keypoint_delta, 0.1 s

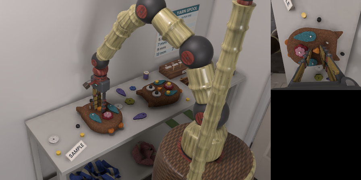R -108 1002 1209, 0 100 0, -68 0 73, 33. Base. Camera 1085, 4 59 81, 100 -7 0

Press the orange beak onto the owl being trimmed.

R500487500500501501500501501 B500500500
